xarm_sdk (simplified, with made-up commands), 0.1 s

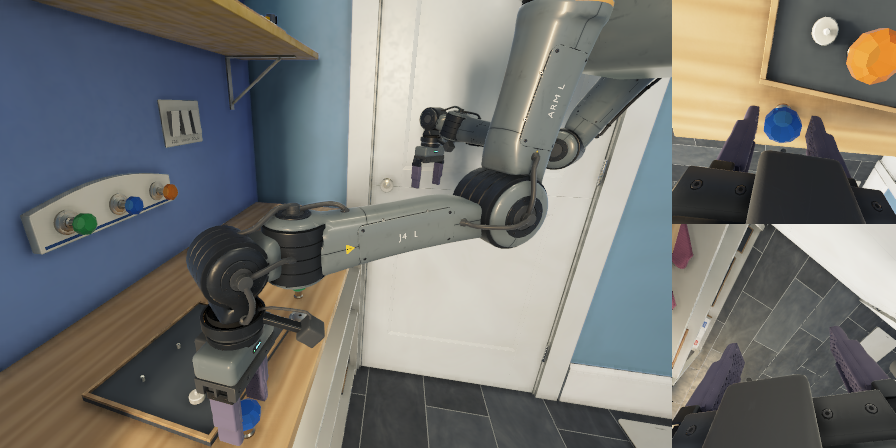R 543 -155 158, 0 0 -100, 0 -100 0, 94. L 137 632 38, 0 0 -100, 65 -76 0, 52. Base. Camera -170 708 405, 77 -53 -35, -56 -83 2
right.set_servo_cartesian([542.5, -155.2, 158.0, 180.0, 0.0, 0.0])
right.set_gripper_position(850)
left.set_servo_cartesian([137.1, 632.5, 37.5, -180.0, -0.1, 40.8])
left.set_gripper_position(472)
base.move(0.0, 0.0, 0.0)

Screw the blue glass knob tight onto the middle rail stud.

right.set_servo_cartesian([542.4, -155.1, 158.0, 180.0, 0.0, 0.0])
left.set_servo_cartesian([137.0, 632.4, 24.1, -179.8, -0.2, 40.8])
base.move(0.1, -0.1, 0.0)
